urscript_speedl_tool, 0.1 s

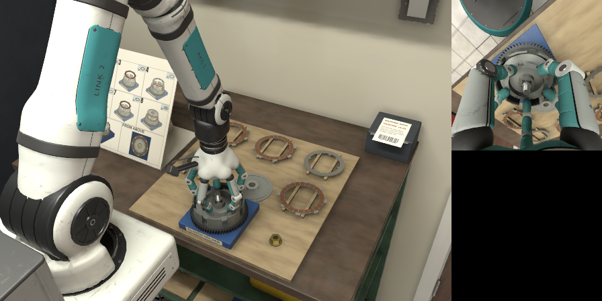R -59 756 772, 0 100 0, 51 0 86, 65, tips 0 -40 146, 40 -13 146, 24 33 146, -24 33 146, -40 -13 147. Base. Camera 845, -3 63 78, 100 5 0

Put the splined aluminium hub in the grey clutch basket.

speedl(in_tool([0.000, 0.000, 0.000, 0.00, 0.00, 0.00]), a=5)
rq_move(174)
set_thumb([0.000, 0.000, 0.000])
set_index([0.000, 0.000, 0.000])
set_middle([0.000, 0.000, 0.000])
set_ring([0.000, 0.000, 0.000])
set_little([0.000, 0.000, 0.000])
set_base([0.000, 0.000, 0.00])
